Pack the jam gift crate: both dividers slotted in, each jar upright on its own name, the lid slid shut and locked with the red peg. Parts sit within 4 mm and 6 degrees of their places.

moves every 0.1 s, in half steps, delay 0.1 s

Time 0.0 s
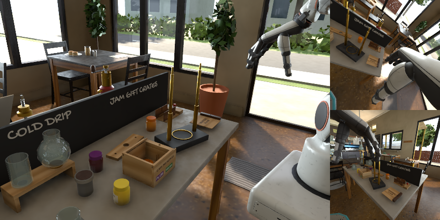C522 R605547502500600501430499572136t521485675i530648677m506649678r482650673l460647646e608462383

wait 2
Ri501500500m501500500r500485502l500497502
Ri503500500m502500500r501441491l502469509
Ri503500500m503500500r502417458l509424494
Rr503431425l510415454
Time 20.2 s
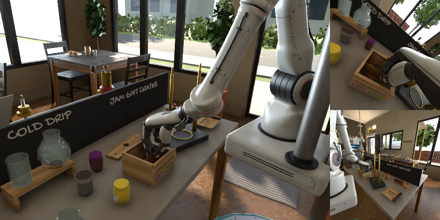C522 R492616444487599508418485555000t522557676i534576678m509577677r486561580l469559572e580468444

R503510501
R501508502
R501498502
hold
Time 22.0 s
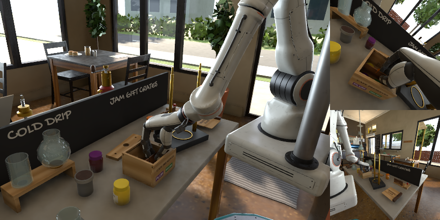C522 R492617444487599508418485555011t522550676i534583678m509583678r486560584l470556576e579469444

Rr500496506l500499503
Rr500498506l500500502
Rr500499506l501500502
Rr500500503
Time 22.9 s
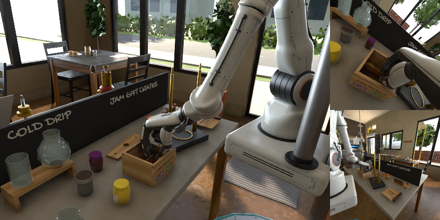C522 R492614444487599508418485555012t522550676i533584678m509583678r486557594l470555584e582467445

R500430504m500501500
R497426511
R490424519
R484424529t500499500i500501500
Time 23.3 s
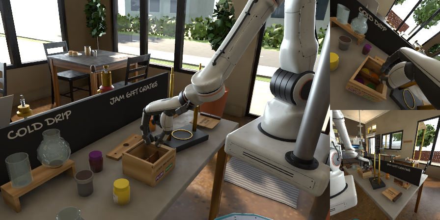C522 R492601445487599508418485555013t522550676i533584678m509584678r486557594l470555585e593464450

R479422536
R477422542t500498500i500501500m500501500
R475418546t500499500
R473418551t500498500i500501500m500502500
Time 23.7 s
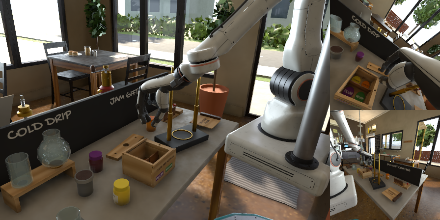C522 R487584452488599508418485555014t522548676i533584678m509584678r486557594l470555585e605462455

R472418554502498499500t500499500m500501500
R471416559t500498500i500502500m500502500
R472416561t500499500i500501500m500501500
R476420565t500499500i500502500m500502500
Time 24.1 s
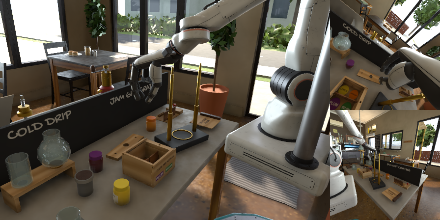C522 R481566464488599508417486554018t521547676i533586678m509586678r486557594l470555585e611462457

R481422574501500502500i500501500m500501500
R492430582t500498500i500502500m500501500
R502436588t500499500i500501500
R511446592t500498500i500502500m500501500
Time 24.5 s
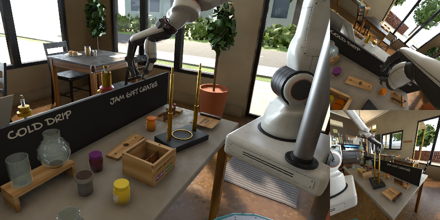C522 R476548482488599507417486554021t521545676i533588678m509588678r486557594l470555585e614462456

R520454596t500499500i500501500
R531466599i500501500m500502500
R541476601m500501500
R547486600502500499500t500499500i500501500m500501500
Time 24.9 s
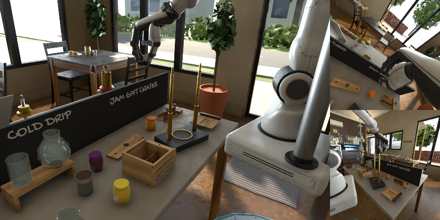C522 R481539503488599507417486554024t521544676i534589678m509589678r486557594l470555585e617463454

R551494595
R555502593i500501500m500501500
R558508591
R557516589t500499500i500501500
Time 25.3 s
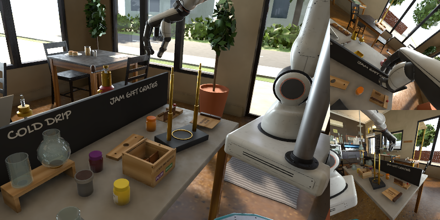C522 R492538524488599507417486553025t521543676i534590678m509590678r486557594l470555585e616463452

R557524589
R554534587t500499500m500501500
R552544583
R547558575
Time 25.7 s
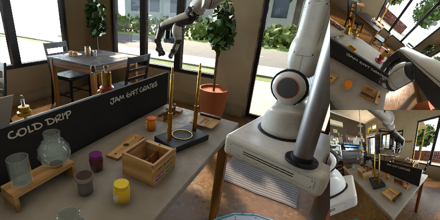C522 R502543542487599507417486553027t521542676i534591678m509591678r486557594l470555585e613462453

R542572566
R532586551
R522596536502500499500
R511602521
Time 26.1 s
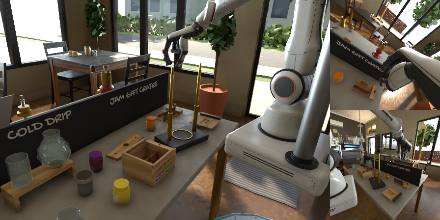C522 R511561558488599507416486553028t521542676i534591678m509592678r486557594l470555585e605463464

R506606511
R501602502
R500594500
R500590500
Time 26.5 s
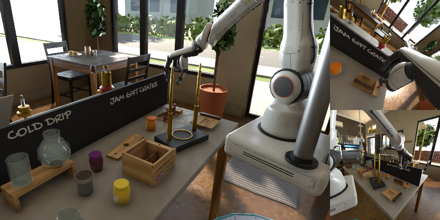C522 R512581560488599507416486553028t521542676i534591678m509592678r486557594l470555585e599464472

R500586500500498500500
R499580498
R499568498
R499550498
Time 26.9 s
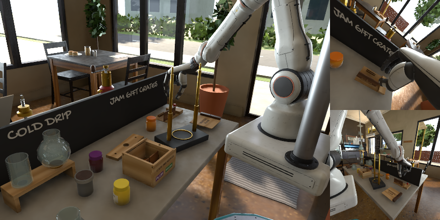C522 R512603561488599507416487553028t521542676i534591678m509592678r486557594l470555585e590470486

R501524497
hold
R501498497
hold
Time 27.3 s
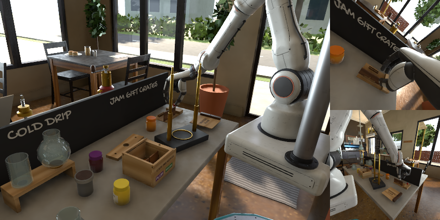C522 R512608561488599507416486553028t521542676i534591678m509592678r486557594l470555585e589471488

hold
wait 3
R501498497
R500498496
hold
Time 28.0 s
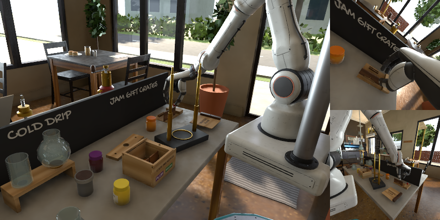C522 R512608561488599507416486553028t521542676i534591678m509592678r486557594l470555585e589471488

R502498499
hold
R502502499
R505520497500502500500
R507538496t500502500i500498500m500497500
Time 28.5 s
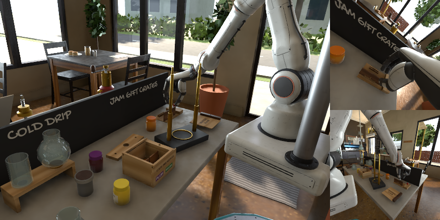C522 R512610561488599507416486553028t521542676i534591678m509592678r486557594l470555585e588471489

R505542497t501505499i500497499m500497499r500500499l501500499
R502532499t500502500i500498500m500498500r500501500l501500500
R502516499t501505499i500497499m500498499r500501499l500500499
Rt501510497i499494498m500495498r500500496l500500497
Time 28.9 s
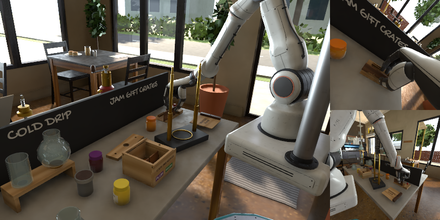C522 R513617560488599507417486553021t521546676i534588678m509589678r486557593l470555584e585474493

Rt500499500i500501500m500500501r500500501l500500501
Rt499498501i500500501m500499501r500500502l500500501
Rt499497502i501499501m500497501
Rt500501501m500495500
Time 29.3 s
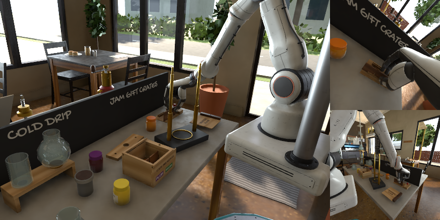C522 R513617560488599507417486553018t521547676i533587678m509587678r486557594l470555584e585474493

Rt500503500i500495500m500495500
Rt500504500i500496500m500495500
Rt500504500i500496500m500495500
Rt500503500i500495500m500495500
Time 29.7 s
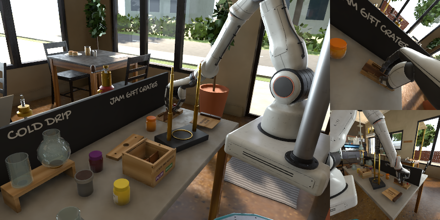C522 R513617560488599507417486553007t522551676i534581678m509579678r486557594l469555584e585474493

Rt500504500m500495500
Rt500504500i500495500m500496500
Rt499500500i500499500m500499500
Rt501509497i499496498m499495497r500500498l501500498
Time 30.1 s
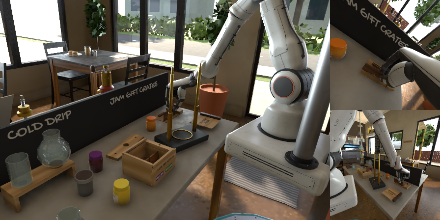C522 R513617560488599507417486553001t522553677i534576678m509576679r486557594l469555584e585474493

Rt502518493i498493497m499491495r500500496l501501496
Rt503524491i497490496m499489494r500500496
Rr500500496l501501496
Rt502522492i498489496m499488494r500500496l501501497
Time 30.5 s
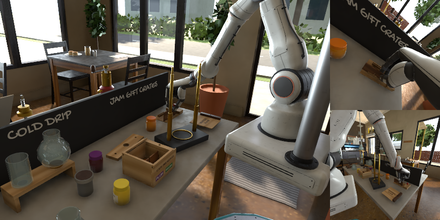C522 R513617560488599507417486553000t522555676i533575677m509575678r486557589l470557580e585474493

Rr500500496l501501497
Ri498490496r499501496l500501497
R500494500r499501496l500501497
R500474500
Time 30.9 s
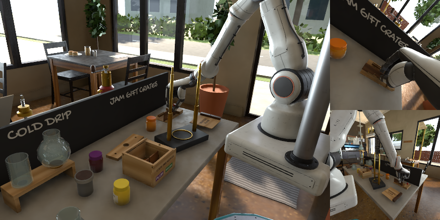C522 R513617560488599507417486553000t522555676i534575677m509575678r486558584l470558576e585474493

R502454499r500501496l500501497
R501444497
R498442496
R491436496r500502498l500500499
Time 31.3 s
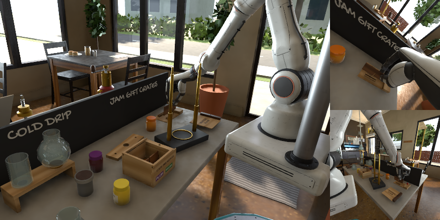C522 R513607560488599508417486553000t522555676i533575677m509575678r486559581l469559573e589471488

R485432492
R478428489
R474428489500500500500
R471426488
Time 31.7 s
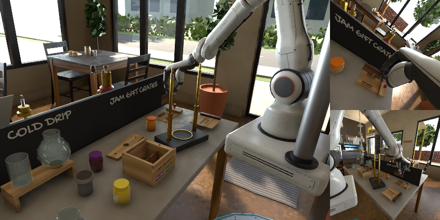C522 R508590558488599508416486553000t522555676i533575677m509575678r486560579l469559572e595466476

R470424487
R469422485
R467420486
R464416483
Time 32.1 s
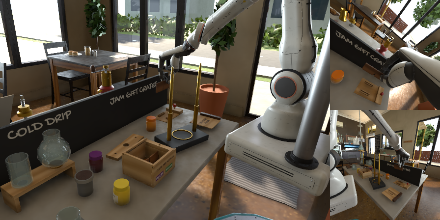C522 R501575555488599508416486553000t522555676i533575677m509575678r486560579l469559572e598464471

R460410481
R459408474500502500500
R460410467500506500500
R462414459497512499500
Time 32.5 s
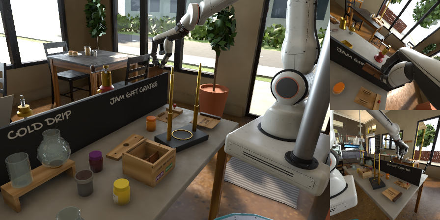C522 R491554549489599508418486555000t522555676i533575677m509575678r486560579l469559572e602463464

R464418454497516499500
R466428446497522499500
R468434437497528499500
R473444428496532497500
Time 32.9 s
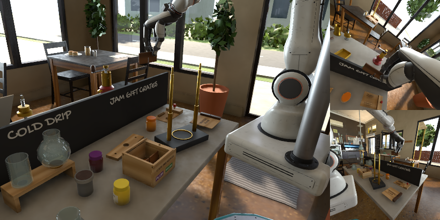C522 R484537537491599508428488568000t522555676i533575677m509575678r486560579l469559572e604463460

R476450418495540496500
R481462410495544496500
R485474406496546497500
R492490405495546496500
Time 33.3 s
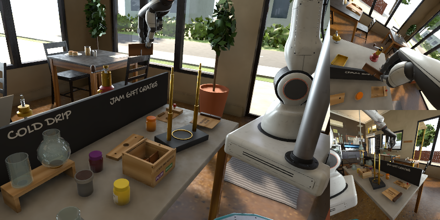C522 R480529521494600507450491586000t522555676i533575677m509575678r486560579l469559572e603463459

R496506400494544494500
R501522397493540495500
R508534400494534497500
R513544407494530497500
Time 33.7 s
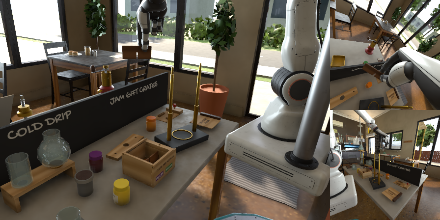C522 R479531496497600506483494598000t522555676i533575677m509575678r486560579l469559572e595463457

R515556410494526494500
R518562415494520494500
R520566419494516497500
R523570421495514498500
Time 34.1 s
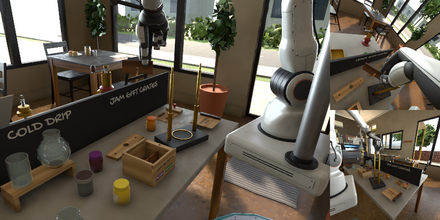C522 R482544477498600504501496600000t522555676i533575677m509575678r486560579l469559572e590465454

R525574425496512497500
R525574429496512497500
R525576429495510498500
R525576432495510498500
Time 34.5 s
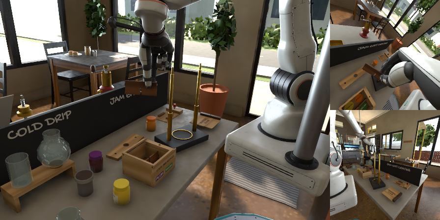C522 R487560460499600503510497599000t522555676i533575677m509575678r486560579l469559572e585466450

R524572435496510497500
R524572435496508497500
R523570438496508500500
R521572443496508500500
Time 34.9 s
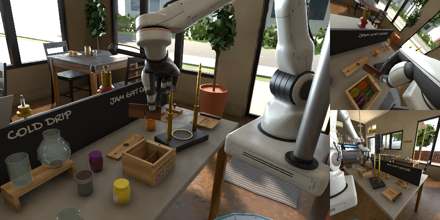C522 R492576446499600502517498598000t522555676i533575677m509575678r486560579l469559572e579469445

R520574444495508498500
R516568457497506499500
R509556479497502499500
R504540495
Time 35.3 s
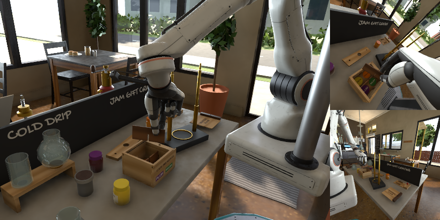C522 R495591436500600502522499598000t522555676i533575677m509574678r486560579l469559572e572472439

R502518504
hold
R503498501
hold
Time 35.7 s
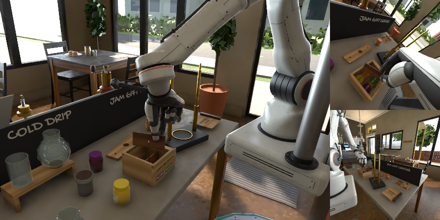C522 R495593437500600500521500598000t522555676i533575677m509574678r486560579l469559572e572473439

Rt502523491i498491497r499501500
hold
hold
hold
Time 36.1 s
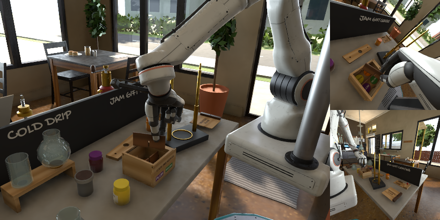C522 R495593436500600500521500598000t522555676i534575678m509575678r486561580l469559572e572473439

hold
R502498504
hold
hold
R501500502
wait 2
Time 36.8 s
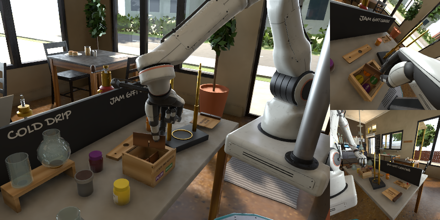C522 R495593437500600500521500598000t522555676i534575678m509575678r485561580l469559572e572473439

R502502499507500501500
R502510495513498500500
R503524494513498500500
R502536495509502500500
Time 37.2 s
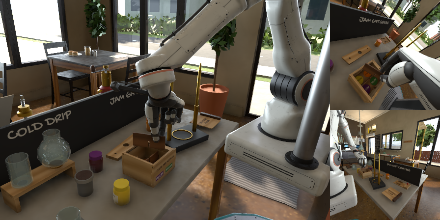C522 R495595436501600506520494598000t522555676i534575678m509575678r485561580l469559572e569475436

R501530497504510500500
R501518497501518502500
R501508497499520503500
R498506496500520500500
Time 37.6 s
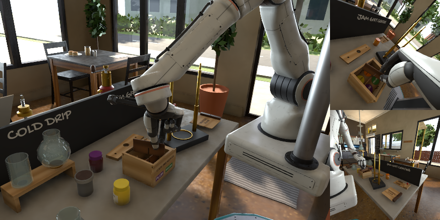C522 R495601436501600510530490595000t522555676i534575678m509575678r485561580l469559572e563479433

R498506496499520498500
R499506498498520501500
R499506498498518501500
R500510496500516500500
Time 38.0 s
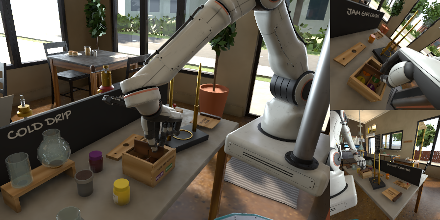C522 R494602435502600509542491590000t522555676i534575678m509575678r485561580l469559572e560482433

R499516494500514500500
R497522495500508500500
R499514498500504500500
R503504501
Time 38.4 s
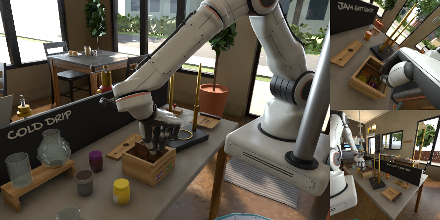C522 R494606433503600509551490585000t522555676i534575678m509575678r485561580l469559572e556485431

R501498502498500501500
hold
hold
hold
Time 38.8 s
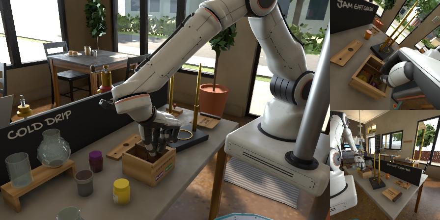C522 R494607433503600509552491585000t522555676i534575678m509575678r485561580l469559572e555486431

R503500501
R504504503
R505508504
R506510506
R505508504
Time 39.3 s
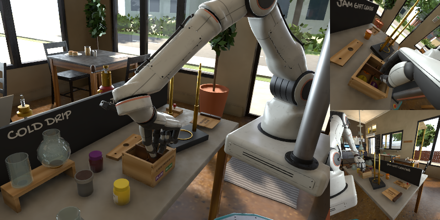C522 R494609434503600509552491585000t522555676i534575678m509575678r485561580l469559572e555486431

R503508501498500501500
R500508500
R500508500
R502510499
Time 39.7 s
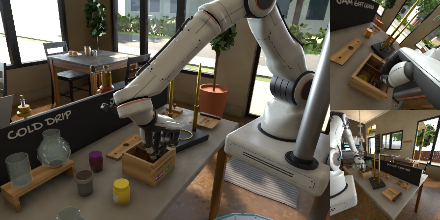C522 R494611434503600508552491585000t522555676i534575678m509575678r485561580l469559572e554486431

R503510501
R503510501
R502510499502500499500
R502510499504500498500
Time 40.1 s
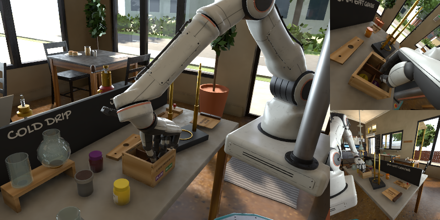C522 R494613434503600509552491585000t522555676i534575678m509575678r485561580l469559572e553488430

R500510500504500498500
R501510502504500498500
R502510499504500498500
R502510499504500498500
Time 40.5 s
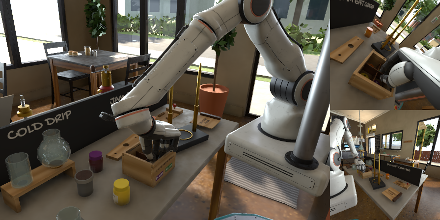C522 R494616434505599512552487585000t522555676i534575678m509575678r485561580l469559572e551491429

R500510500504500498500
R502508499504500498500
R503506501
R501498502498500501500
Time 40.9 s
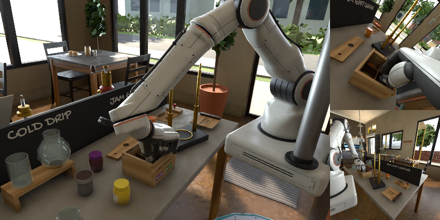C522 R494617433506599514551484584000t522556676i534575678m509575678r485561580l469559572e549493428

hold
hold
hold
hold
